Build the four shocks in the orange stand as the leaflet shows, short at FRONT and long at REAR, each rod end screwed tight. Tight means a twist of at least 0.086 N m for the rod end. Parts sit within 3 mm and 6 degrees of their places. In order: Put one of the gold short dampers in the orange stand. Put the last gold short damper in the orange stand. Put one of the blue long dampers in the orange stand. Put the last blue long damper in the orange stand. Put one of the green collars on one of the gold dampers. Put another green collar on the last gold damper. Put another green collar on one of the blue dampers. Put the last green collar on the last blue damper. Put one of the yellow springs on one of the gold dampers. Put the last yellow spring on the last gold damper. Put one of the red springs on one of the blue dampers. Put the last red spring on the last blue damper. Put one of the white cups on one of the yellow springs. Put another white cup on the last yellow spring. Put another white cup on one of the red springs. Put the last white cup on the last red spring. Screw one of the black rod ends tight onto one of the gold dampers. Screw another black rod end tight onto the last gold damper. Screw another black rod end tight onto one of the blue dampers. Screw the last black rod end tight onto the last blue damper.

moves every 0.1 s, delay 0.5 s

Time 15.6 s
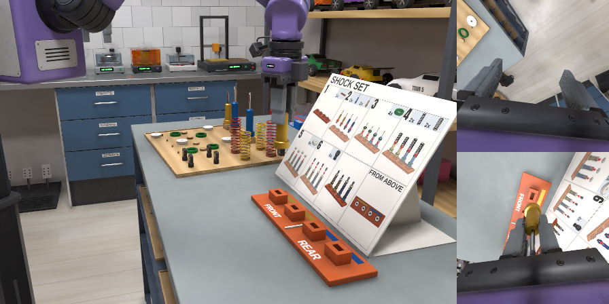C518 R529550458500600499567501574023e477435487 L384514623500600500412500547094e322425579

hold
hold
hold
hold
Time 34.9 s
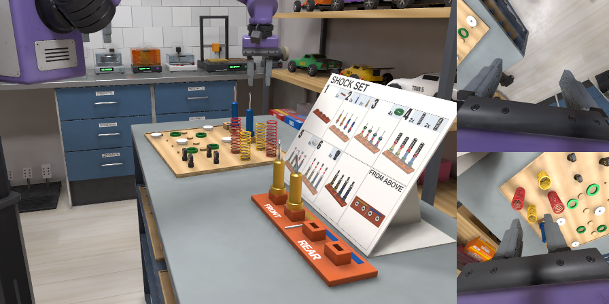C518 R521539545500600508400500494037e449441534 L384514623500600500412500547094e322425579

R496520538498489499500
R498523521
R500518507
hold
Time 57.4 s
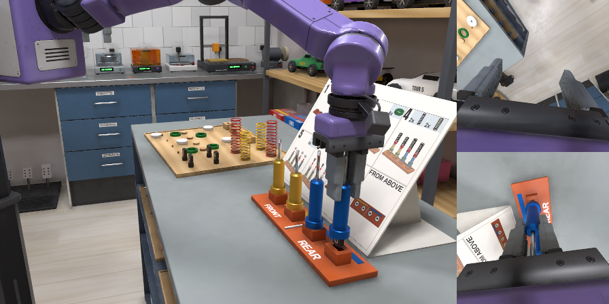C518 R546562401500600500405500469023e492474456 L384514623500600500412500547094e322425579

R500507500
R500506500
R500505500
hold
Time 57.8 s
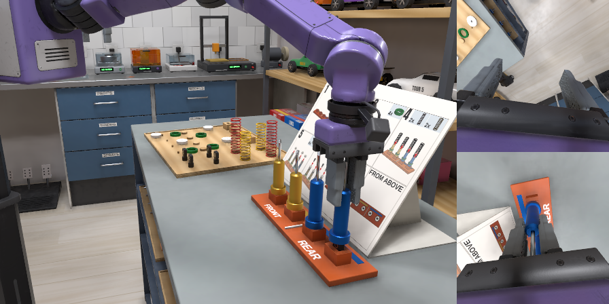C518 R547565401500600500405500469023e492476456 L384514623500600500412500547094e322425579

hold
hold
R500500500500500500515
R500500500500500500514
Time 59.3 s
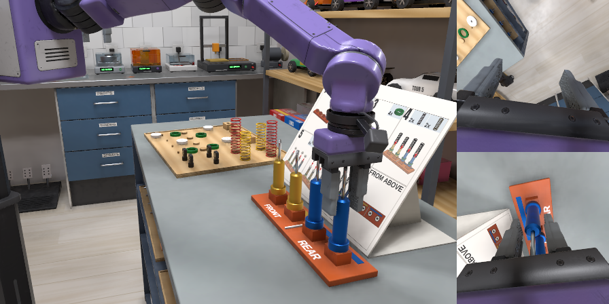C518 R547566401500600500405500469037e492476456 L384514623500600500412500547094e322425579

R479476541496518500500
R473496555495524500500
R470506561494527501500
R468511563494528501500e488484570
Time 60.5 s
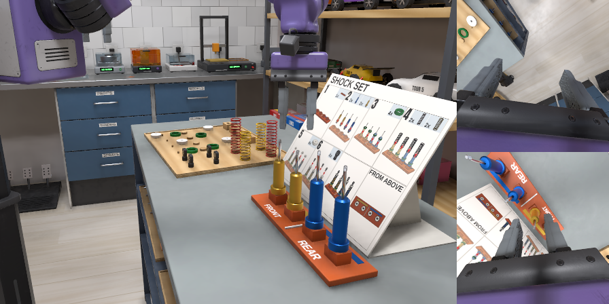C518 R529543437498599487403501524037e483450505 L384514623500600500412500547094e322425579

R466513563496528505500e467506536
R466512563496528505500e467504530
R466512563497527506500e469503525
R465512563497527507500e470501520
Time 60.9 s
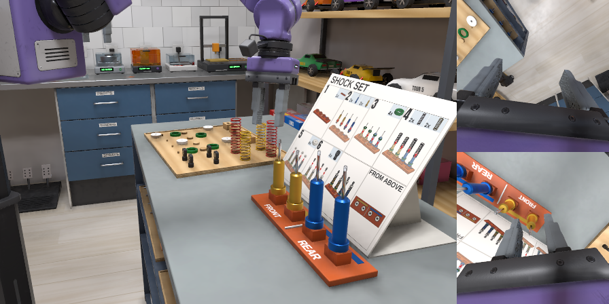C518 R518547458490598483416501554042e473452524 L384514623500600500412500547094e322425579

R466512564498527507500e473499516
R466512565498528507500e476497512
R466511565498528507500e479496508
R467511565499528507500e482495505
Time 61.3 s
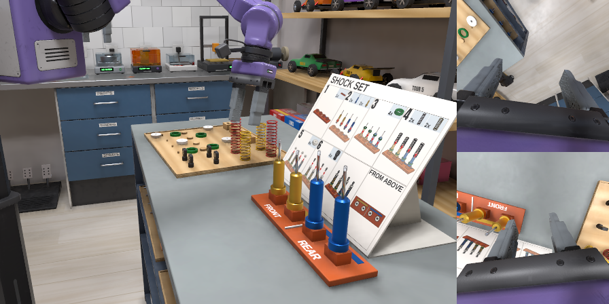C518 R506551479479596482438501578052e461453536 L384514623500600500412500547094e322425579

R467511565500528507500e484494503
R467511566500528507500e487494502
R467511566501528507500
R467511566501528507500e497488494
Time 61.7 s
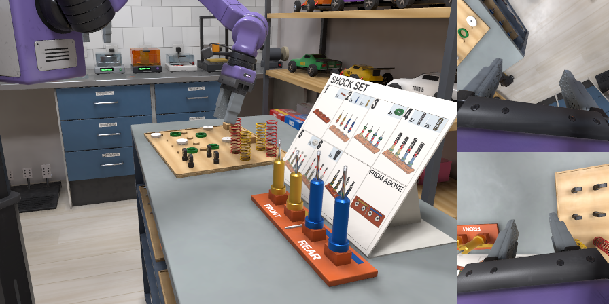C518 R495555501468594488466501594052e452453541 L384514623500600500412500547094e322424579

R468512566502527507500e501489493
R471518561502525506500e503497497
R475526554502522505500e506508502
R483538536502515504500e512522508
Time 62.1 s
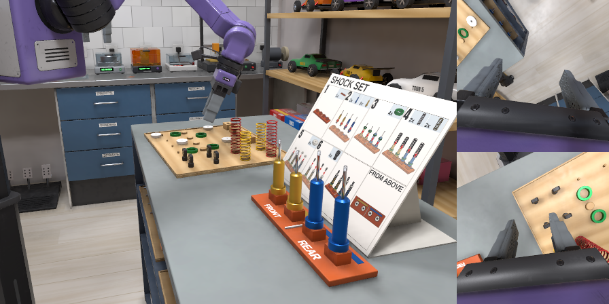C518 R484558523459591499498501600052e447451542 L384514623500600500412500547094e322425579

R491547520502509502500e518532510
R496546507501504501500e519534509
R499539502e515529507
R500524500
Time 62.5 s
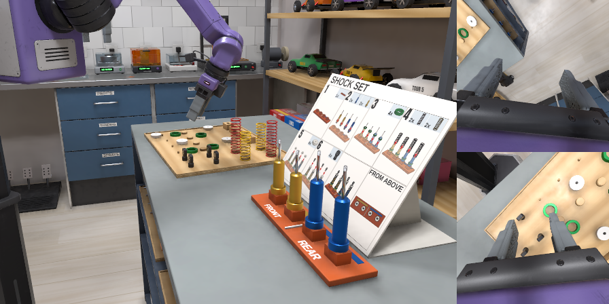C518 R473564545454588513528500596052e447450541 L384514623500600500412500547094e322425579

R499511500
R499503500
hold
hold
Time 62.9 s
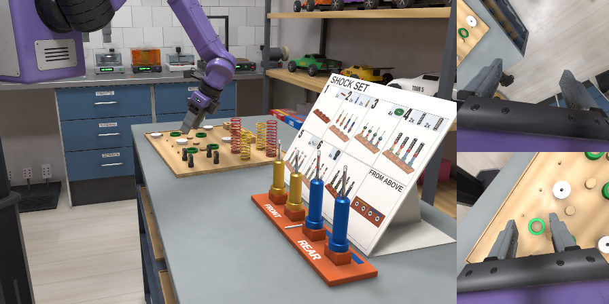C518 R470578552454587519538500592052e452460544 L384514623500600500412500547094e322425579

R500505501
R500510501
R499515501
R500517501
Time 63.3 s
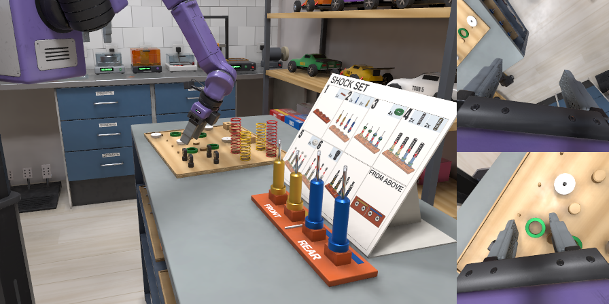C518 R470583552454587519539500592052e453462545 L384514623500600500412500547094e322424579

R500515500
R500512500
R500507500
hold
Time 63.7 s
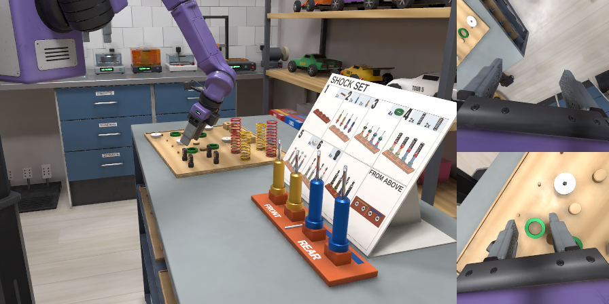C518 R470585552454587519539500592052e454464545 L384514623500600500412500547094e322424579

hold
hold
R500500500500500500460
R500500500500500500460
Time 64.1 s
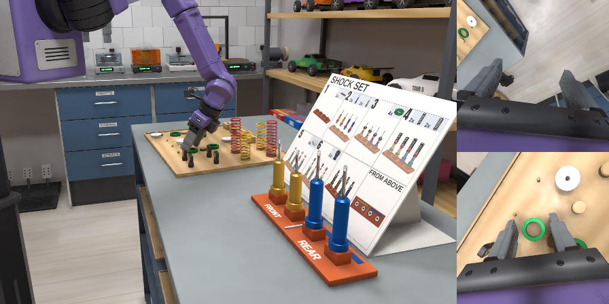C518 R470590553454587519539500592052e456468545 L384514623500600500412500547094e322424579

R500500500500500500463
hold
hold
hold
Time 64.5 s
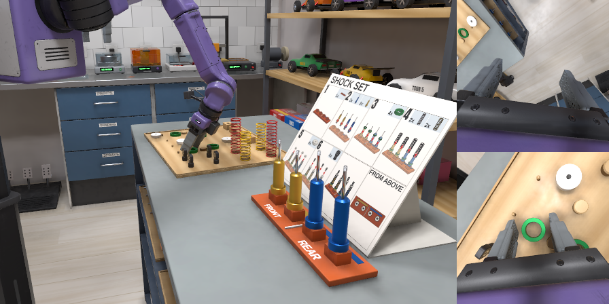C518 R470590553454587519539500592047e456468545 L384514623500600500412500547094e322424579

R500492500
R501482498e493487499
R505469492500499500500e492477496
R509461483e494472492
R517462469500498501500e503474488
R524468457500498501500e512481485
R529474449500497501500e519488484
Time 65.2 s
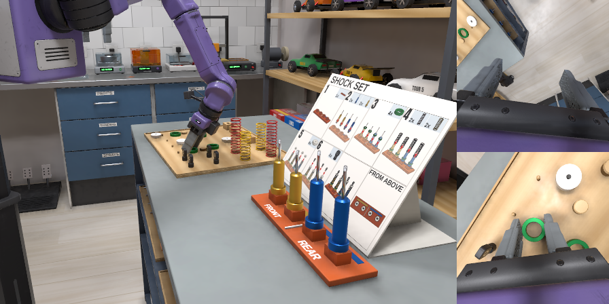C518 R470589553454587520539500592037e455466545 L384514623500600500412500547094e322424579

R532477447500497500500e520491484
R532478447499496500500e521493484
R531478447e521495483
R530477447499497500500e522496482
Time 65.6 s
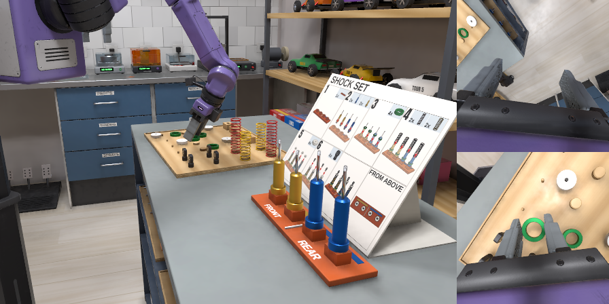C518 R474577546454587519538500593037e455458542 L384514623500600500412500547094e322425579

R531478446500497500500e522497481
R531478446500496500500e523498479
R531478446e523500478
R531478447499496500500e523500477
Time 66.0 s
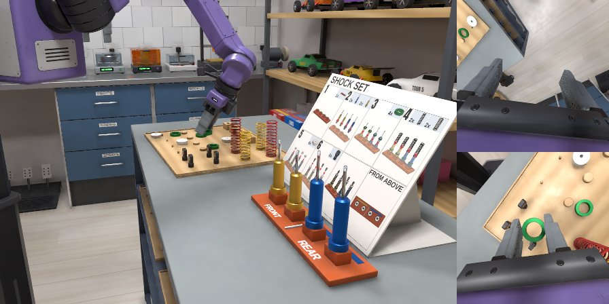C518 R485568528453586518534500594037e462455536 L384514623500600500412500547094e322425579

R531477447499497500500e523501476
R531477447499497500500e523502474
R531478447500497500500e523503471
R531478447500497500500e522503469
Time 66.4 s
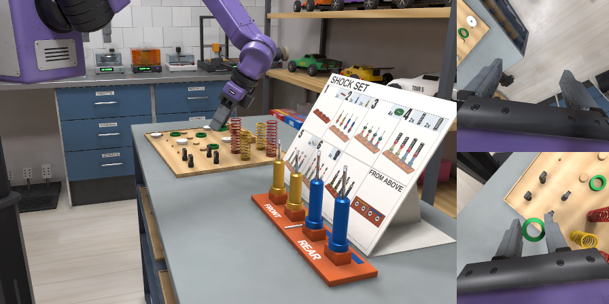C518 R495561510452586516531499595037e470454529 L384514623500600500412500547094e322425579

R531478447500497500500e521504467
R530477447500497500500e520504465
R530480448499497500500e520507464
R528491451499497500500e520512464
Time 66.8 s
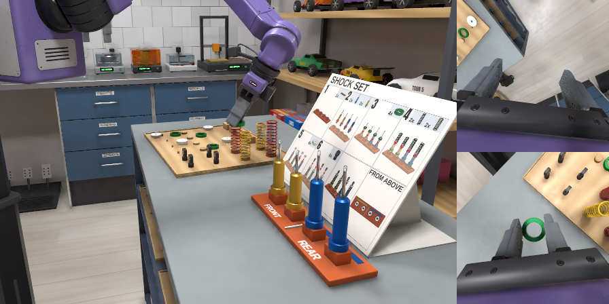C518 R506552491452586514527500596037e478454519 L384514623500600500412500547094e322425579

R525505457500497500500e519518465
R517517471500498499500e515519475
R509522485e510518487
R503518496
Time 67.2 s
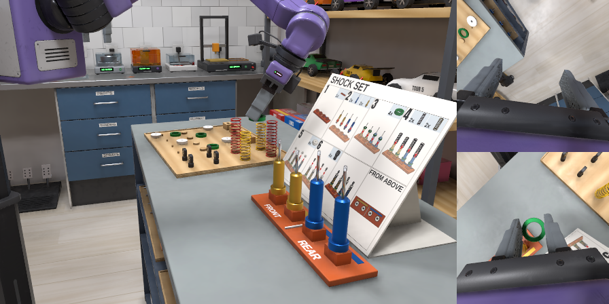C518 R517545473451586513524499597037e486456507 L384514623500600500412500547094e322425579

hold
hold
R499500501
hold
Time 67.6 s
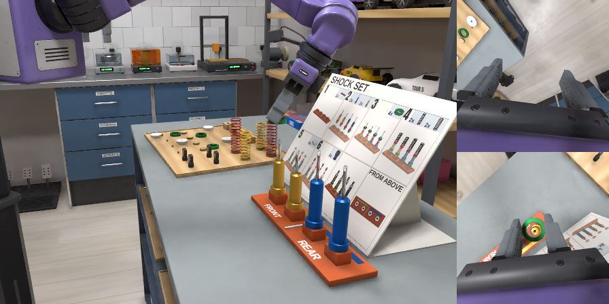C518 R525546459450586511521500598037e492462497 L384514623500600500412500547094e322425579

R500502500
R500510501
R501521501
R500532501
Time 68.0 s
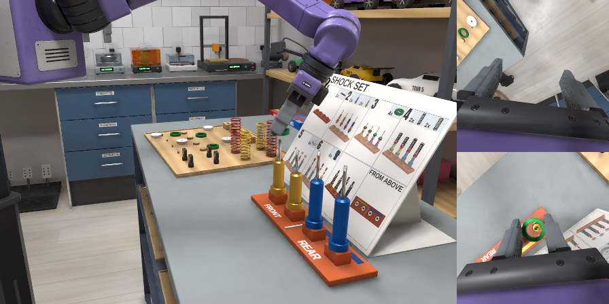C518 R525549459451587510521500598037e492463497 L384514623500600500412500547094e322425579

R501539500
R500534500
R500526500
R500519500
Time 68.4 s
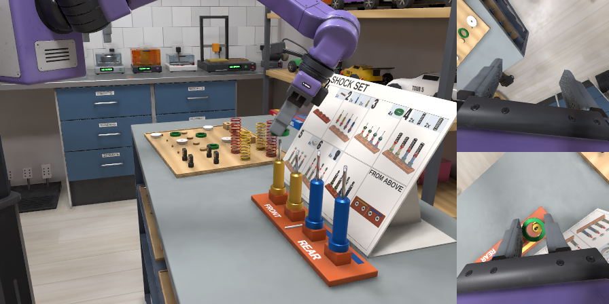C518 R525551459451587511521500598037e493465497 L384514623500600500412500547094e322425579

R499520500e503515500
R500528500
R500536500
R501533500
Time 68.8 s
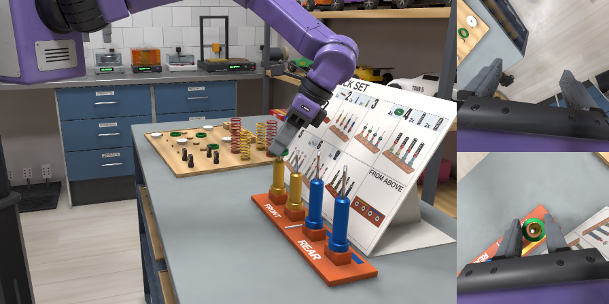C518 R526563459451586511521500598037e495471495 L384514623500600500412500547094e322425579

R501524500
R500512500
hold
hold
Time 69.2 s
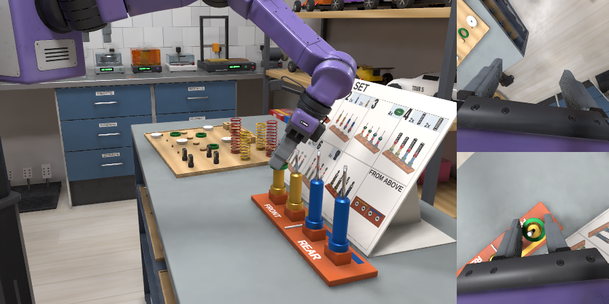C518 R525572459451586510521500598037e496478493 L384514623500600500412500547094e322424579

hold
hold
R500500500500500500515
hold
